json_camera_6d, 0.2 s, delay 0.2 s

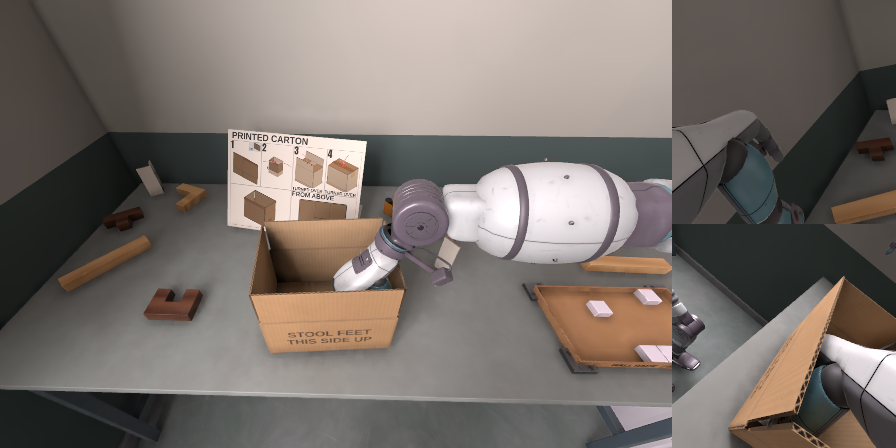R 61 177 569, 19 70 69, -97 23 3, 0, tips 23 28 155, 29 49 139, 8 48 133. L -663 -21 488, -17 61 77, 84 49 -21, 46, tips 21 -13 153, 21 -103 155, 8 -54 92. Base. Head -7 43. Camera 1415, 0 -73 -68
{"right": {"position": [0.061, 0.177, 0.569], "rotation": [0.132, 0.678, -0.724, -0.973, 0.226, 0.035], "gripper": 0.000, "thumb": [0.023, 0.028, 0.155], "index": [0.029, 0.049, 0.139], "middle": [0.008, 0.048, 0.133]}, "left": {"position": [-0.663, -0.021, 0.488], "rotation": [0.511, -0.616, 0.599, 0.843, 0.495, -0.210], "gripper": 0.046, "thumb": [0.021, -0.013, 0.153], "index": [0.021, -0.103, 0.155], "middle": [0.008, -0.054, 0.092]}, "base": [0.000, 0.000, 0.000], "head": [-0.120, 0.746]}

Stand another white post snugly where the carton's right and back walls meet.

{"right": {"position": [0.061, 0.177, 0.570], "rotation": [0.132, 0.677, -0.724, -0.974, 0.226, 0.034], "gripper": 0.013, "thumb": [0.022, 0.020, 0.154], "index": [0.028, 0.054, 0.142], "middle": [0.008, 0.058, 0.141]}, "left": {"position": [-0.664, -0.021, 0.489], "rotation": [0.511, -0.616, 0.599, 0.843, 0.495, -0.210], "gripper": 0.046, "thumb": [0.021, -0.013, 0.153], "index": [0.021, -0.103, 0.155], "middle": [0.008, -0.054, 0.093]}, "base": [0.000, 0.000, 0.000], "head": [-0.120, 0.746]}
